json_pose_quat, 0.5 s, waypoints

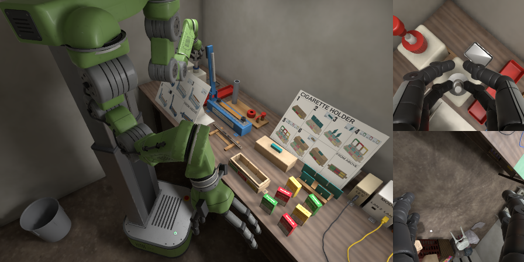R 438 -405 360, 37 -21 -90, 91 -12 40, 126, tips 18 -74 147, 18 74 147, -18 74 147, -18 -74 147. L 75 709 262, 0 50 -87, 100 1 0, 11, tips 18 14 146, 18 -13 146, -18 -15 147, -18 15 147. Base. Camera 434 -629 898, -19 70 -69, 97 25 -1
{"right": {"position": [0.438, -0.405, 0.360], "rotation": [0.205, 0.746, 0.629, 0.073], "gripper": 0.126, "thumb": [0.018, -0.074, 0.147], "index": [0.018, 0.074, 0.147], "middle": [-0.018, 0.074, 0.147], "ring": [-0.018, -0.074, 0.147]}, "left": {"position": [0.075, 0.709, 0.262], "rotation": [0.184, -0.681, -0.685, -0.182], "gripper": 0.011, "thumb": [0.018, 0.014, 0.146], "index": [0.018, -0.013, 0.146], "middle": [-0.018, -0.015, 0.147], "ring": [-0.018, 0.015, 0.147]}, "base": [0.000, 0.000, 0.000]}

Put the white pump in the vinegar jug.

{"left": {"position": [0.074, 0.709, 0.217], "rotation": [0.184, -0.681, -0.685, -0.183], "middle": [-0.018, 0.002, 0.140], "ring": [-0.018, -0.001, 0.140]}}
